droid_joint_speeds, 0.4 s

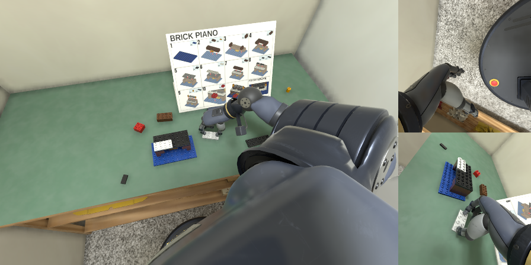R joints -31 42 17 119 64 -61 -35, 345 -343 822, 0 0 -100, 79 62 0, 21, tips 16 23 124, 16 73 125, 6 44 67, -9 40 60, -21 40 54. L joints -25 5 2 59 -1 -50 29, 32 271 460, -72 -21 -66, -53 -44 72, 96, tips 15 12 123, 21 -106 124, 4 -106 125, -13 -107 122, -28 -104 102. Torso joints 739. Base. Head -43 58. Camera 100 -47 1436, 39 -36 -85, -69 -73 0

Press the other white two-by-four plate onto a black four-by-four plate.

[-0.02, 0.05, 0.06, 0.06, 0.06, -0.06, 0.03, 0.94, -0.002, -0.013, 0.002, -0.003, 0.014, 0.002, 0.000, 0.003, -0.005, -0.002, 0.003, -0.004, -0.002, 0.002, -0.003, 0.00, 0.00, 0.00, 0.00, 0.00, 0.00, 0.00, 0.00, 0.000, 0.000, 0.000, 0.000, 0.000, 0.000, 0.000, 0.000, 0.000, 0.000, 0.000, 0.000, 0.000, 0.000, 0.000, 0.000, 0.000, 0.000, 0.000, 0.00, 0.00]
